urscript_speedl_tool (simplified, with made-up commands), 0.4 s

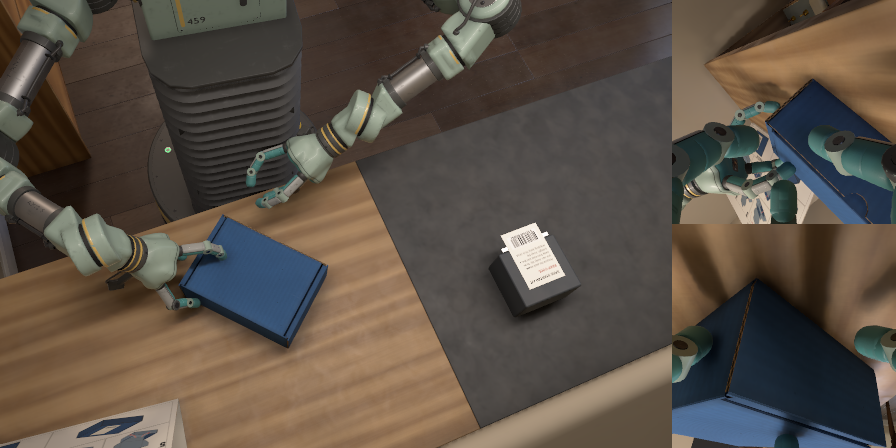R -179 1131 384, 56 82 12, 9 -20 98, 95, tips 0 -57 146, 49 28 147, -46 29 147. L -68 1091 526, -76 50 -41, 48 86 15, 37, tips 0 26 147, 22 -13 147, -23 -14 147. Base. Camera 2024, 6 92 39, 100 -6 0

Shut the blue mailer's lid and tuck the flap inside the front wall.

right: speedl(in_tool([-0.006, 0.000, -0.010, 0.02, 0.03, 0.00]), a=5)
right: rq_move(85)
right: set_thumb([0.000, 0.000, 0.000])
right: set_index([0.000, 0.000, 0.000])
right: set_middle([-0.005, -0.002, 0.000])
left: speedl(in_tool([-0.009, -0.001, -0.015, 0.00, 0.00, 0.00]), a=5)
left: rq_move(189)
left: set_thumb([0.000, 0.000, 0.000])
left: set_index([0.000, 0.000, 0.000])
left: set_middle([0.000, 0.000, 0.000])
set_base([0.000, 0.000, 0.000])
